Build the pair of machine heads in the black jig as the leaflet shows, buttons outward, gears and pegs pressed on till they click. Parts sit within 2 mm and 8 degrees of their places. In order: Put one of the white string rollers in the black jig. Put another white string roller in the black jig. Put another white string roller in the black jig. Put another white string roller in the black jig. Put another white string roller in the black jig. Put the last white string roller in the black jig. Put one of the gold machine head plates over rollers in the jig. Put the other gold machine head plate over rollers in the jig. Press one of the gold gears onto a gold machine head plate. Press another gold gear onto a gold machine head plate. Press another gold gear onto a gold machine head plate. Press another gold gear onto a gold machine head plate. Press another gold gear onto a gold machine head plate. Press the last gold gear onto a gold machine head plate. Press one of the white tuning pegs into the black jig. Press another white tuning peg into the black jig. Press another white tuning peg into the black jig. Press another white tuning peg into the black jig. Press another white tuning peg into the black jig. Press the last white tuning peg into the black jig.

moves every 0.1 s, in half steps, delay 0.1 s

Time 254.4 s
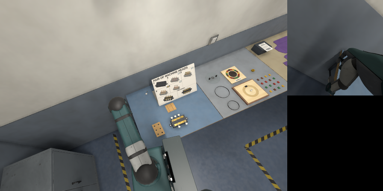C560 R419790366487599497476500597034t515513609i515581610m507544574e446654318

R571508600501526506500
R575508597501526506500
R580508593499526504500
R583508588499524504500
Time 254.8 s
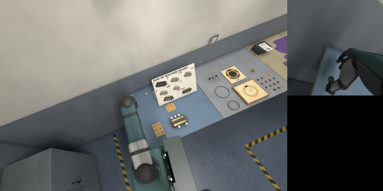C560 R433792388483598500496500600034t515513609i515581610m507544574e456661324

R580508579502522504500
R571506566502518504500
R556504546501514503500
R540504531502510501500
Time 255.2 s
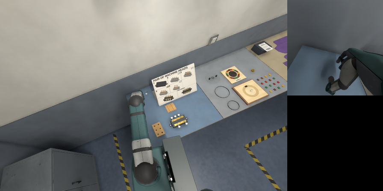C560 R450794407479598502514501599034t515513609i515581610m507544574e468671328

R526502519502506501500
R515502510
R507500504
hold
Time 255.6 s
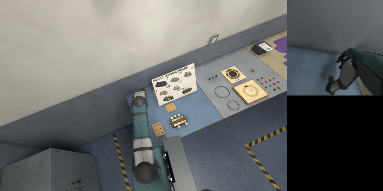C560 R455794411479598503518500598034t515513609i515581610m507544574e470673328

hold
hold
R514504514502504501500
R526510529501508503500
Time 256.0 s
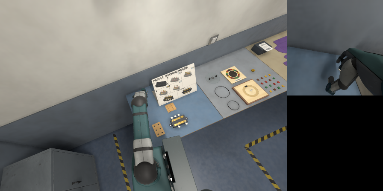C560 R456795412478598504519500598034t515513609i515581610m507544574e471674328

R534512539501510503500
R537512541501510503500
R533512534502508501500
R525508524502506501500
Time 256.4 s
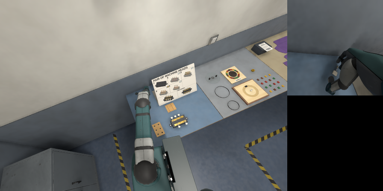C560 R462797420477597505525500597034t515513609i515581610m507544574e474681328

R517504514
R510502507
R505502503
R502500501
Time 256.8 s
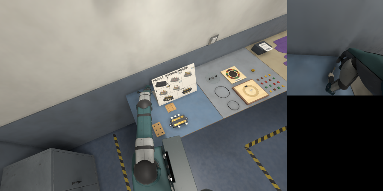C560 R465798423477597506527500596034t515513609i515581610m507544574e475685328

hold
hold
R501508498501504503500
R501516498501506506500
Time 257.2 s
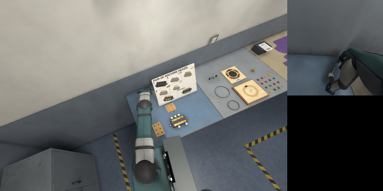C560 R465798423477597507527500596034t515513609i515581610m507544574e476686328

R501518498
R501518498
R500516500
R500512500
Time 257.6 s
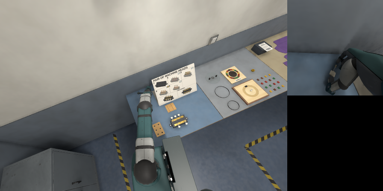C560 R466803423475597508530500596034t515513609i515581610m507544574e476691328

hold
hold
Rt501505498i501494498
Rt501506498
R500504500i501495498
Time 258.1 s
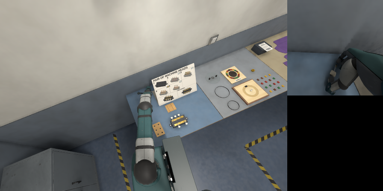C560 R466803423475597508530500596030t516515608i516578609m507544574e476691328

Rt500503499i500497499
Rt501504500i501495500
Rt500500499i500499500
Rt500502499i501497499m500500499
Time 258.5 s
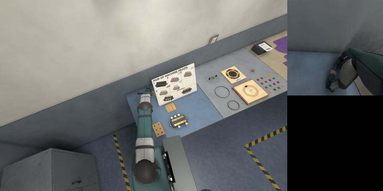C560 R466803423475597508530500596025t516519607i516574608m507544574e476692327

Rt500504499i501496498m500500497
hold
Ri500496499m500500497
Rt500504499m500500497
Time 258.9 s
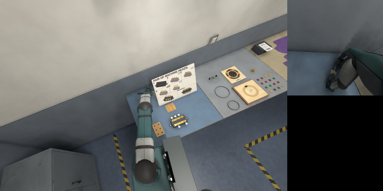C560 R466803423475596508530500596024t517519607i517573607m507544571e476691327

Rm500500497
Rm500500497
R500498500
R499486494m500500497
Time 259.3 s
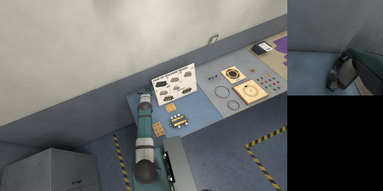C560 R466803423475597508530500596024t517520606i516574608m507544567e476691328

R494470487
R488458471500498500500m500500497
R481452452500496500500
R477460430498494499500
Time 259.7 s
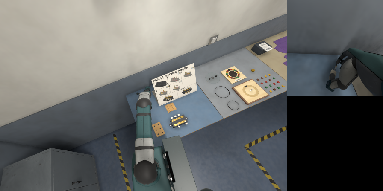C560 R464796418475596508529499596024t517520606i516574608m507544564e475682329

R475472411499492497500m500501499
R474482401499492497500
R474490394499490497500
R477494394499490497500
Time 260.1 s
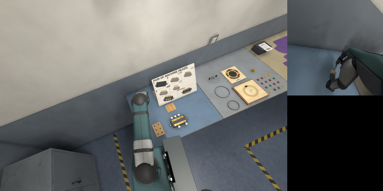C560 R459790398476597507523498597025t517520606i516574608m507545563e472663327

R480494393498490496500
R481492391498490496500
R482492392499492497500
R485494392499492497500
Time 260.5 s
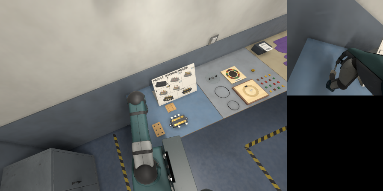C560 R455788375478597506516498599025t517520606i516574608m507545563e469653325

R488494391499490497500
R492492392499490497500
R494492393499492497500
R496494401499492497500
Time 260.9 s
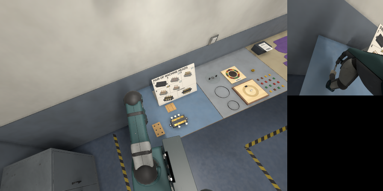C560 R454786351480598505509497600025t517520606i516574608m507545563e466649323

R498496412499492497500
R500498435
R500498457498498499500
R499498473498498499500
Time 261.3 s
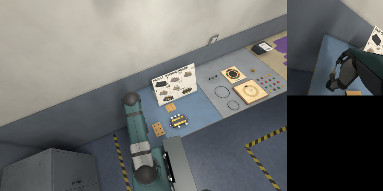C560 R454785334481598504505497600025t517520606i516574608m507545563e463649322

R498498484
hold
R498500499500500500500
hold
R500500500
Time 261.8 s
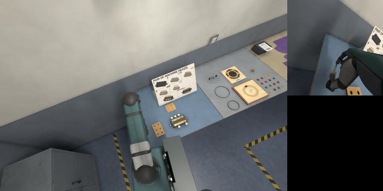C560 R454785331481598503504497600025t517520606i516574608m507545563e462649322

hold
B496500500
B488500500
B479500500
B471500500
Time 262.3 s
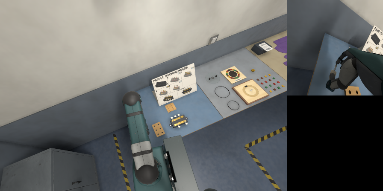C560 R457785332481598504504497600025t517520606i516574608m507545563e465650323

B464500500
B457500500
B451500500
B445500500
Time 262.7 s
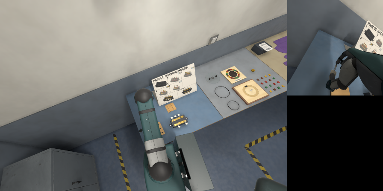C560 R477785336481598504504497600025t517520606i516574608m507545563e485649327

B440500500
B436500500
B433500500
B431500500
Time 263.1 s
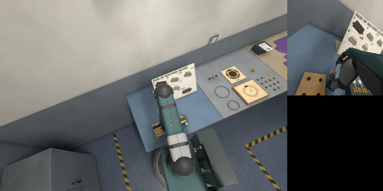C560 R501785340481598504504497600025t517520606i516574608m507545563e505649331

B430500500
B430500500
B432500500
B435500500
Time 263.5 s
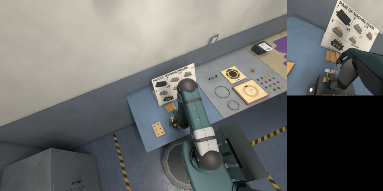C560 R535785347481598503504497600025t517520606i516574608m507545563e543649338

B438500500
B442500500
B447500500
B453500500
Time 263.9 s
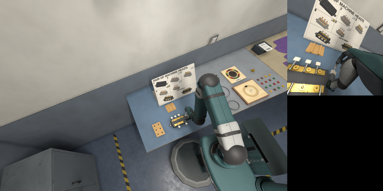C560 R558785352481598503504497600025t517520606i516574608m507545563e563649342

B459500500
B467500500
B475500500
B483500499
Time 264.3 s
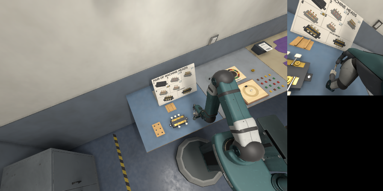C560 R574785355481598503504497600025t517520606i516574608m507545563e581649346

B491500499
hold
hold
hold
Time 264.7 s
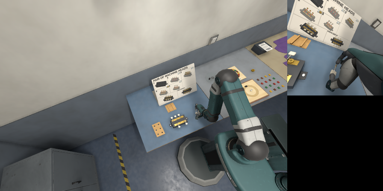C560 R577785355481598504504497600025t517520606i516574608m507545563e585649347

hold
R498500499
R479502491500494500500
R458504480500486500500
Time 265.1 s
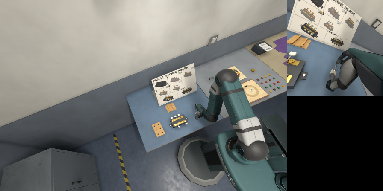C560 R577785355481598503503497600025t517520606i516574608m507545563e585650347

R438508466500478500500
R423510456500474500500
R418510446499470502500
R419510442499470502500
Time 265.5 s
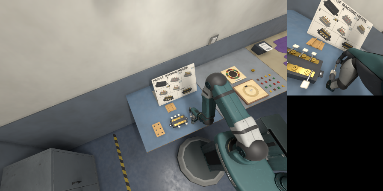C560 R563787347481598500486497599025t517520606i516574608m507545563e573652344

R426510442501472503500
R437510444501474503500
R455508456499480502500
R471510471499488502500
